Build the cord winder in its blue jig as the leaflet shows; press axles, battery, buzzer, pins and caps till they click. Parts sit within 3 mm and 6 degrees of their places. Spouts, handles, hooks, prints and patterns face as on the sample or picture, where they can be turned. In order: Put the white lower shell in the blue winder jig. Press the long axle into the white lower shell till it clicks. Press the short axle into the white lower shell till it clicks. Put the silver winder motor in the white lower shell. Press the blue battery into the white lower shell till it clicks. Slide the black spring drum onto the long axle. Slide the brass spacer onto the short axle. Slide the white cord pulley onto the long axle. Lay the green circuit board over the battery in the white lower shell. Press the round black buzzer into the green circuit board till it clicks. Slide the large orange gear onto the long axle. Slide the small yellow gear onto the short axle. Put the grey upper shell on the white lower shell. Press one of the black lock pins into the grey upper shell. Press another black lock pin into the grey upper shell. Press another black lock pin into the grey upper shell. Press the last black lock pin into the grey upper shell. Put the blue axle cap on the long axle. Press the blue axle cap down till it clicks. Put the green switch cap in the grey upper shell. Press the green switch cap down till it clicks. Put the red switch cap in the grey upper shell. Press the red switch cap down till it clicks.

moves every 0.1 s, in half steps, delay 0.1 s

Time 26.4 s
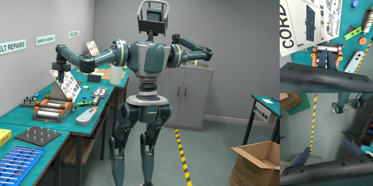C518 R581588767500600500408500461110e642558730 L384621637499600500599501485005e434575582

L570516585500504498500e468482515
L567520589502506499500e457496524
L562520590502506500500e443496538
L560522589500506500500e433498545
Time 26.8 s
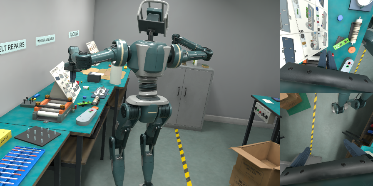C518 R581588767500600500408500461110e642558730 L398625655500600500598500482005e428571584

L560522589500506498500
L560522589502506499500
L561522587502506500500
L561522587500506500500
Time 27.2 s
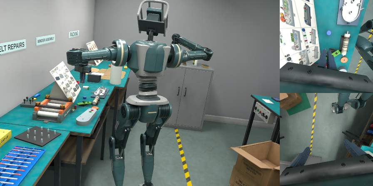C518 R581588767500600500408500461110e642558730 L411629674500600500597500477005e412569597

L561522585500504498500
L563524586500504498500
L566524584502506500500
L564528582502506500500
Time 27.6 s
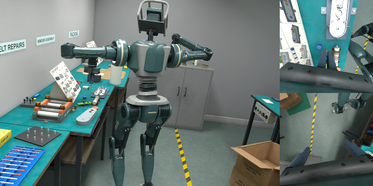C518 R581588767500600500408500461110e642558730 L424634692500600499596500474005e396566621

L559532576500506498500
L545538559e488498608
L530542538
L514540518502502500500
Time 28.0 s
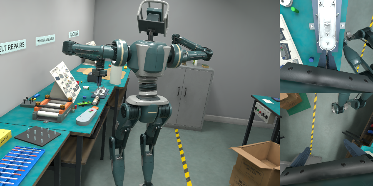C518 R581588767500600500408500461110e642558730 L436642706500600499595499470005e390565649

L505534505
L500520500
hold
hold
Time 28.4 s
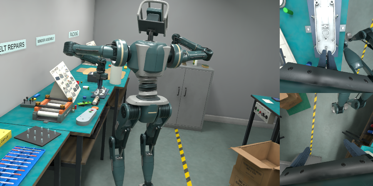C518 R581588767500600500408500461110e642558730 L437648708500600500595500470005e390567654

hold
L498502500
L498506500
L499510498
L500512498
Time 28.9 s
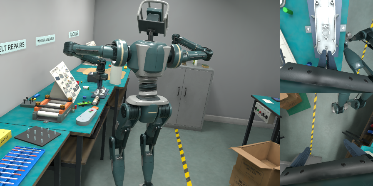C518 R581588767500600500408500461110e642558730 L437649708500600500595500469005e390567654

L500512500
L500512500
L500512500
L500510500
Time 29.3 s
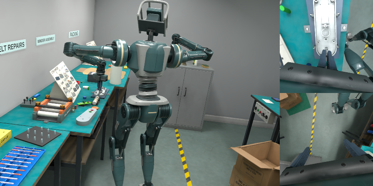C518 R581588767500600500408500461110e642558730 L437651708500600500595500469005e390568655

L500510500
L498514500
L499516498
hold
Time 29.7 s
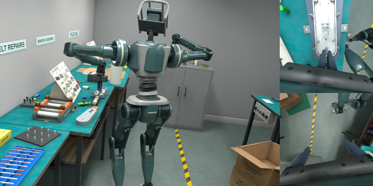C518 R581588767500600500408500461110e642558730 L437652708500600500595500469006e390568655

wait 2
L500504500
L500500502500500500510
L500500502500500500509
hold
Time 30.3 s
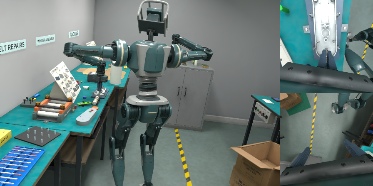C518 R581588767500600500408500461110e642558730 L437652708500600500595500469007e390568655

hold
L500496498
L500480498
L499462498500500500506
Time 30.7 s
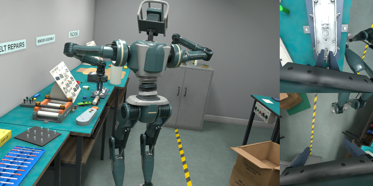C518 R581588767500600500408500461110e642558730 L437652708500600500595500469014e390568655

L491454487
L478456472500498500500
L461458449500496500500
L449462430500494500500
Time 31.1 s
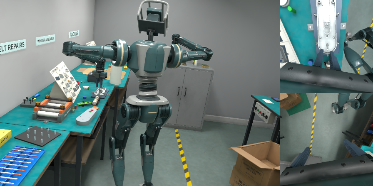C518 R581588767500600500408500461110e642558730 L434644705500600501595500470020e390566648

L442468418498492500500
L441472415498492500500
L439474415500494500500e565516363
L439474413500494502500e575518372
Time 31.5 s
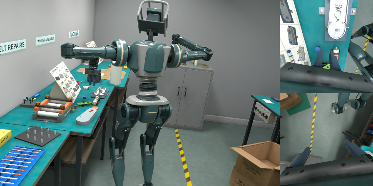C518 R581588767500600500408500461110e642558730 L423636689501600500597500475020e397566619

L441474413500494502500e581518388
L441474413498494500500e583514407
L439476413498492500500e581510423
L439476415e578510435
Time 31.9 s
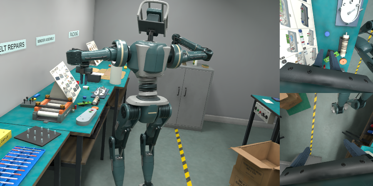C518 R581588767500600500408500461110e642558730 L410631670500600500598500479020e414570595

L439478413498494501500
L436476416500494502500
L432480417500494500500e546502474
L429484421500494500500e531502485
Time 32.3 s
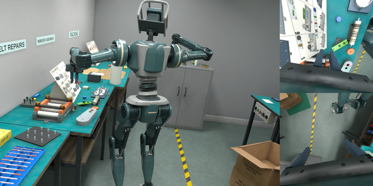C518 R581588767500600500408500461110e642558730 L397625652500600500599500484020e429571584

L424488426498494500500e515498491
L419494429498496501500e500498500
L413502435e488498505
L409512443500498502500e471496516
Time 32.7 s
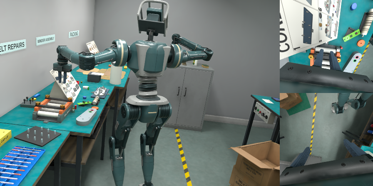C518 R581588767500600500408500461110e642558730 L381623636500600500599500488020e433571581

L409526453500500502500e462498521
L409540461500504502500e454502528
L414554466500506502500e453508532
L422568473500508502500e452512536
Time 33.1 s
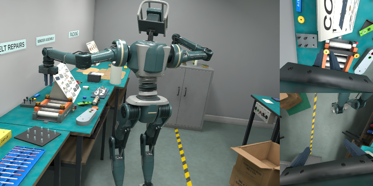C518 R581588767500600500408500461110e642558730 L362628625500600500599500487020e426571585

L437576480500510502500e454514536
L450576486500510502500e461516534
L469564492500508502500
L484546496
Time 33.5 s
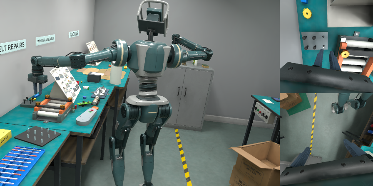C518 R581588767500600500408500461110e642558730 L348642620500600500598500481020e417574592

L496524499
hold
hold
hold
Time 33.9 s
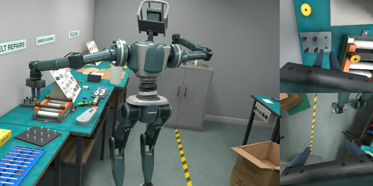C518 R581588767500600500408500461110e642558730 L346649619500600500598500479020e415575594

L498510500498500500500
L498520500
L498528501
L500532500
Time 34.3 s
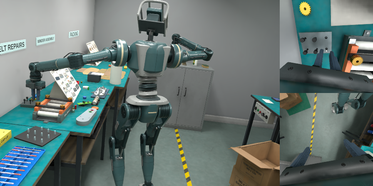C518 R581588767500600500408500461110e642558730 L346651619500600500598500479020e415575595

L500530500
L500522500
L500510500
hold
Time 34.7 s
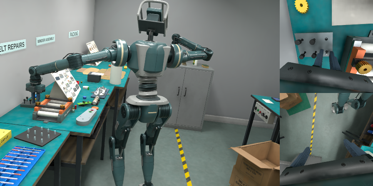C518 R581588767500600500408500461110e642558730 L346657619500600500598500479020e413576597

hold
L500500500500500500480
hold
hold
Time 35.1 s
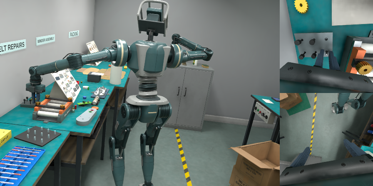C518 R581588767500600500408500461110e642558730 L346657619500600500598500479013e413576597

hold
L500500500
hold
hold
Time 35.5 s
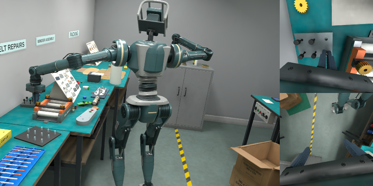C518 R581588767500600500408500461110e642558730 L346657619500600500598500479005e413576597

hold
hold
hold
hold
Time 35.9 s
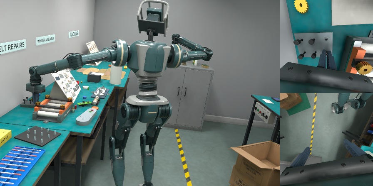C518 R581588767500600500408500461110e642558730 L346657619500600500598500479005e413576597

hold
L500478500e510500492
L500454500e511496488
L500438500e512488486
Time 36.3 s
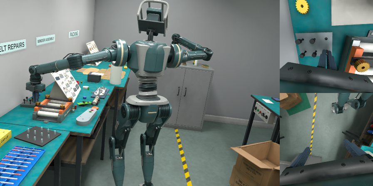C518 R581588767500600500408500461110e642558730 L346654619500600500598500479005e414576596

L502436500e509486488
L511438505
L524440510
L545438517
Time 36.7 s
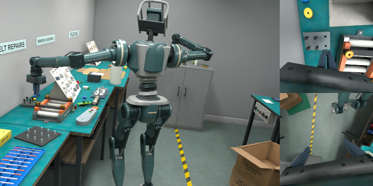C518 R581588767500600500408500461110e642558730 L348641620500600500598500479005e417573593

L562432525e541492467
L575434531500502500500e545494466
L581442539e542496471
L587454546500504498500e537494476
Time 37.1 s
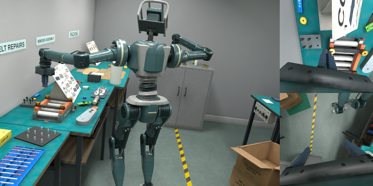C518 R581588767500600500408500461110e642558730 L361627625499600499598501478005e425571586

L588466554500506498500e529498482
L588480563500508498500e519500488
L583490572502508499500e507500496
L577500579500508498500e488504507
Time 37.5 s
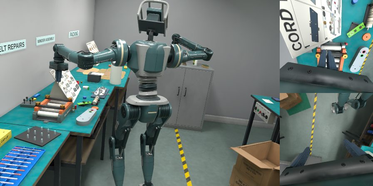C518 R581588767500600500408500461110e642558730 L379620637499600499597501474005e431570582

L574508584500508498500
L569514587500510498500
L567518587500510498500
L563520588502510499500e442498543
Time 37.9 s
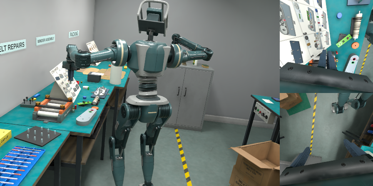C518 R581588767500600500408500461110e642558730 L395622655499600499595501468005e427569585

L561522587502510499500e438504553
L560524589500510498500
L559524589500510500500
L559528589500510500500
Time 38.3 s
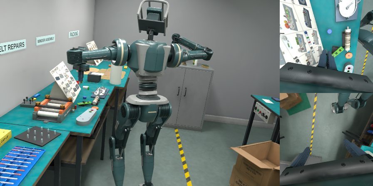C518 R581588767500600501408500461110e642557730 L408627673500600499592500461005e413568596

L559526589502510499500
L559526589502508499500
L557528588502508499500
L559530587500510500500
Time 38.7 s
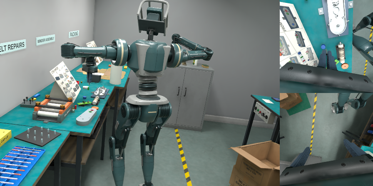C518 R581588767500600500408500461110e642557730 L420633692500600500589500455005e397565619

L559530587500510500500
L558536584502510500500
L553540577502508499500
L541544558500506498500
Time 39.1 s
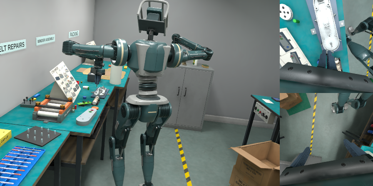C518 R581588767500600500408500461110e642557730 L432640710500600500586500449005e390565648

L525544539502506500500
L512542519
L503536505
L498522500
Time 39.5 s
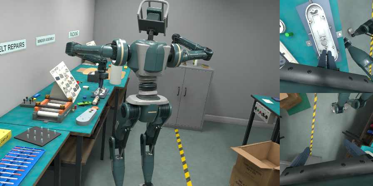C518 R581588767500600500408500461110e642557730 L437649717500600500584500446005e391568663

hold
hold
hold
L500502500498500500500
L500506500
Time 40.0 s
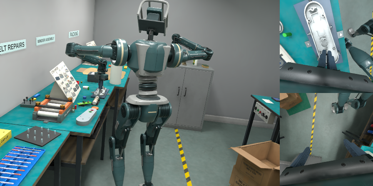C518 R581588767500600500408500461110e642557730 L437651717500600500584500446005e391569663

L500510500
L498510500
L498510500
L500510500
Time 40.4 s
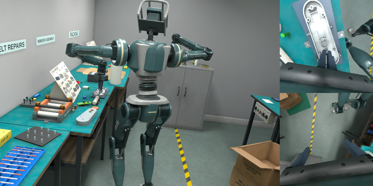C518 R581588767500600500408500461110e642557730 L437653717500600499584499446005e391570664

L502510500
L500510500
L500510498
L499514498
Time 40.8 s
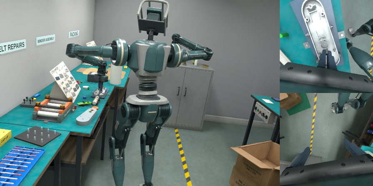C518 R581588767500600500408500461110e642557730 L437655717500600500584500446005e392571664

hold
hold
L499512498
hold
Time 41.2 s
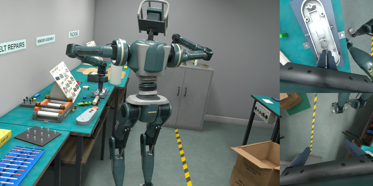C518 R581588767500600500408500461110e642557730 L437655717500600500584500446005e392571664

hold
L500504500e499492506
L500500502500500500510e499494504
L500500502500500500509
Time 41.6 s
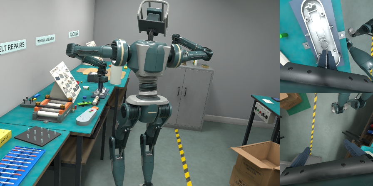C518 R581589767500600500408500461110e642558730 L437655717500600500584500446007e392571665

hold
hold
L500496500
L500480500
L498462500500500500519
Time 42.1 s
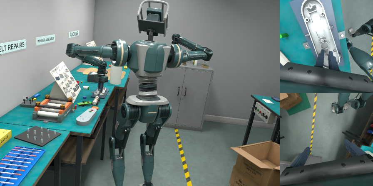C518 R581588767500600500408500461110e642558730 L437655717500600500584500446014e392571665

L487450495500506500500
L474448489500512500500
L458446479500518500500
L447448473500522500500
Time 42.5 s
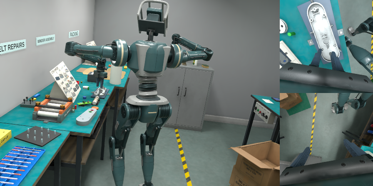C518 R581588767500600500408500461110e642558730 L434646716500600500582500442033e391567659

L453466474500520500500
L469486482500514500500
L485498492
hold
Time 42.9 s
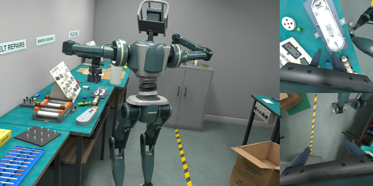C518 R581588767500600500408500461110e642558730 L425638711500600500573500432033e390565647

L498500500
hold
L500500500
hold
Re500500502 Le500514498
Le503524497
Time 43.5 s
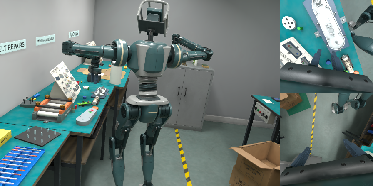C518 R581588767500600500408500461110e642558730 L424638711500600500573500431033e390565646

Le502526492
L498500500
Le503518497
Le503526495
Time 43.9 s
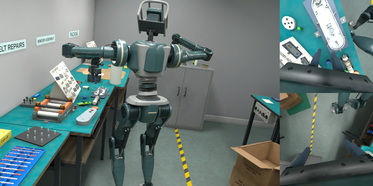C518 R581588767500600500408500461110e642558730 L424638711500600500573500432033e390569645

hold
Le503522495
hold
hold
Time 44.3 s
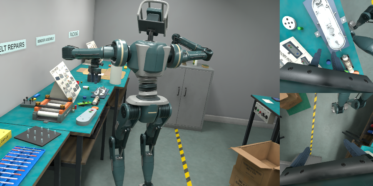C518 R581588767500600500408500461110e642558730 L424638711500600501573500432033e391573644

hold
hold
L495504478498506500500
L489510452498512500500
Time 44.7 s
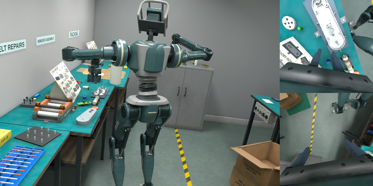C518 R581588767500600500408500461110e642558730 L424638711500600500573500431033e391574644

L482514423500518500500
L478516404500522500500
L477518393500524500500
L477520393500526500500
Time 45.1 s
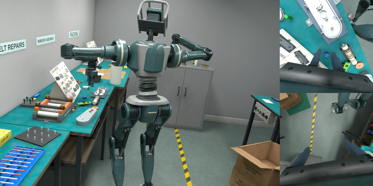C518 R581588767500600500408500461110e642558730 L421641694500600500562500422033e393568629

L479518392500526500500
L479518392500524500500
L482516390498524500500
L484514389498526500500
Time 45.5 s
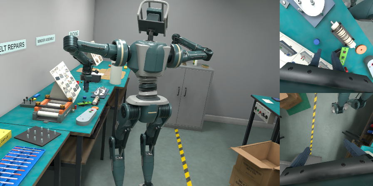C518 R581588767500600500408500461110e642558730 L416645671500600500547500412033e403552610

L488510388500526500500
L490508388500526500500
L494504389500526500500
L495502387498524500500e554438489
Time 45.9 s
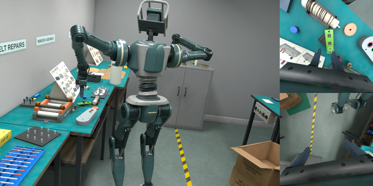C518 R581588767500600500408500461110e642558730 L414648647500600500529500404033e416536600

L493502387498524500500
L492502389500524500500
L488506396500524500500
L488514408500520500500
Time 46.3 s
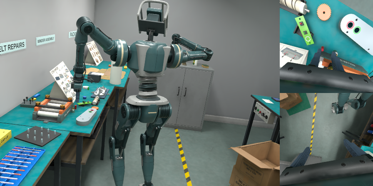C518 R581588767500600500408500461110e642558730 L413648623500600500513500401033e425523600

L491526438500514500500
L494530468498508500500
L497520489
hold
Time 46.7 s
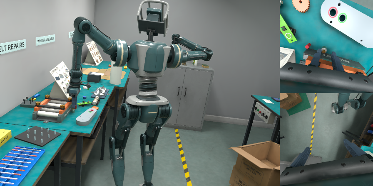C518 R581588767500600500408500461110e642558730 L411653612501600500504500400033e421523605

L500500500
hold
L500502502
L496506507502500500500
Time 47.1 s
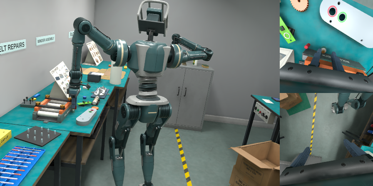C518 R581588767500600500408500461110e642558730 L411654612501600499504499400033e420524604

L493512513
L493524513
L496532509
L497530505
